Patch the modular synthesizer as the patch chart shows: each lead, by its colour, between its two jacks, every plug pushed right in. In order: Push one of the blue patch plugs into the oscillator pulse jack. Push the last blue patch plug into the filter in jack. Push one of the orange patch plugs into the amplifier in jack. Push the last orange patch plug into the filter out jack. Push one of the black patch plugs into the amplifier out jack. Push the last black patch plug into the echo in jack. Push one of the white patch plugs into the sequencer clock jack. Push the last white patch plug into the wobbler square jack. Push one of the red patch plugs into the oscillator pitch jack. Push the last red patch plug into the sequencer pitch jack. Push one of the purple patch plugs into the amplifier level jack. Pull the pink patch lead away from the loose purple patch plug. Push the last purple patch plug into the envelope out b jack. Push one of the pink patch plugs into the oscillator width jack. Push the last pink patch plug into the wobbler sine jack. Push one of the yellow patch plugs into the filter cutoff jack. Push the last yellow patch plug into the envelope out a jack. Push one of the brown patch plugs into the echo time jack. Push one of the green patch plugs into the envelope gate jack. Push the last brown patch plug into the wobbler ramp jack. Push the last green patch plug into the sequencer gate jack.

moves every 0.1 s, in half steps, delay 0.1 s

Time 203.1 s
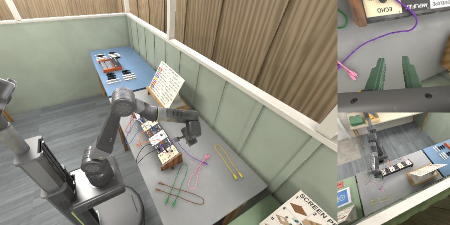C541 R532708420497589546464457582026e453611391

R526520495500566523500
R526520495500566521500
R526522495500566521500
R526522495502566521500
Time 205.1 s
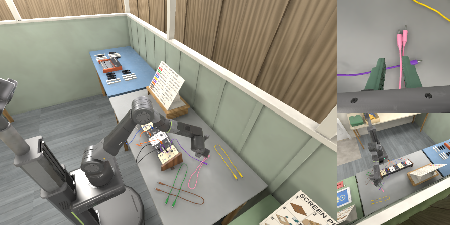C541 R562736414530589535580496440026e471625394

R510534507
R504526507500500500500
R499514504
hold
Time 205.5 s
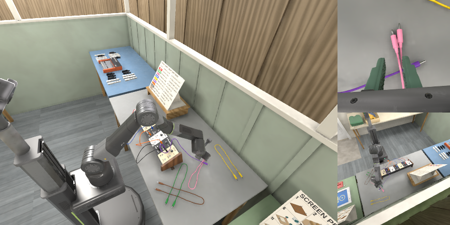C541 R564744416532589534572500431026e476629396

R498498501
hold
R500500500500498500496
R503510497498488501500
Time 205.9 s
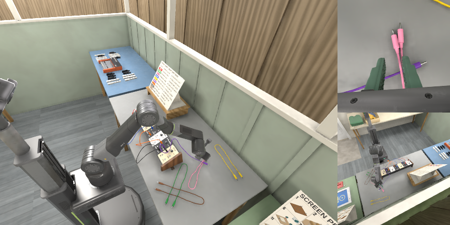C541 R564745416532589534573500431026e476630396

R508520494495480503500
R508522494497482503500
R505518497499490502496
R500514500
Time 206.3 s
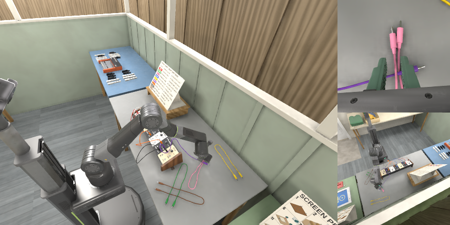C541 R566749415525590536580501441018e480634395

R500508500498500499496
R498504499
R498500501501500498496
R498500501
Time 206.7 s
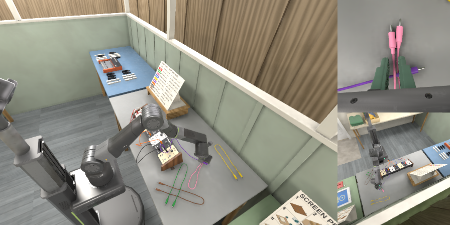C541 R566751415525590535581500441010e481636395

R498498499500500500497
hold
R498498499500500500497
hold
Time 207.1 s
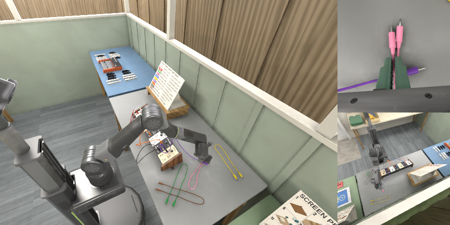C541 R566751415526590535581500441002e481636395

hold
hold
R498482501
R501466498500502500505
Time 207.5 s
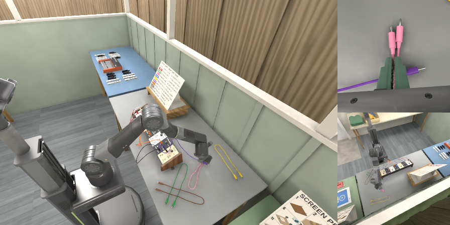C541 R566751415525590535581500441002e481636395

R512460479500514500500
R525466455500530500500
R536482438500540500500
R540496430501546498500
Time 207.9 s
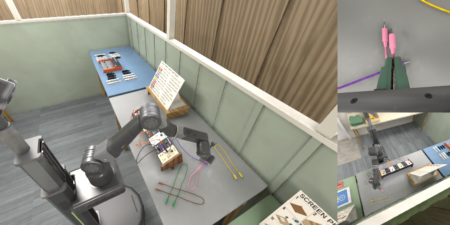C541 R571743408530590531571501429003e479633393

R541508428499548498505
R540514432498546499500
R532522445500538500500
R522528460500528500500
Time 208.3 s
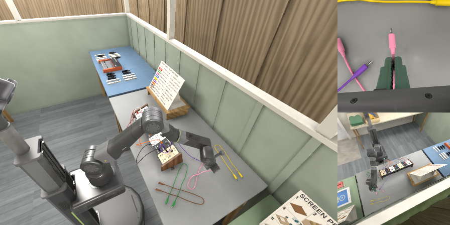C541 R580746393539590519543501409003e482636389

R510530480499514498500
R502524494499504498500
R496514499
hold
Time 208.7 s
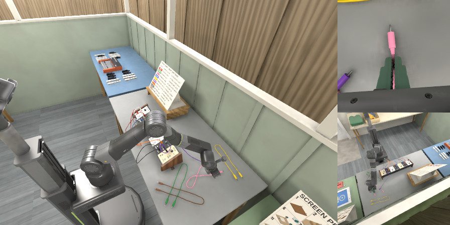C541 R582752389541590515534500406003e486640389

hold
hold
hold
R498498501500500500515
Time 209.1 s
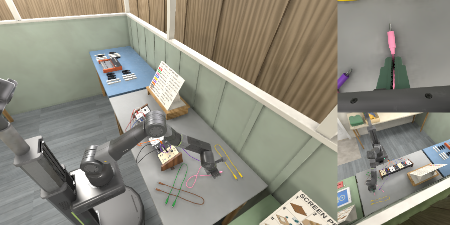C541 R582752389541590515534500406003e486641388

hold
hold
hold
hold
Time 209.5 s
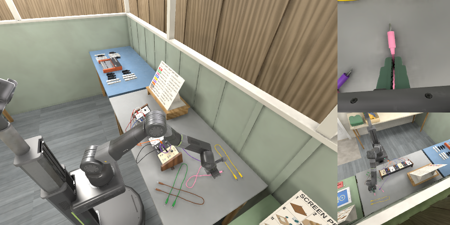C541 R582753389541590515534500406009e486641389

hold
R498488499
R500472500500502500500
R498462501496494499500
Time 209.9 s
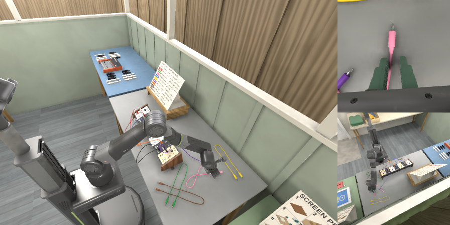C541 R582751389541590515534500406018e486640388

R492462506487476501500
R487466509477460500500
R484472512471450498500
R484480512469444500514
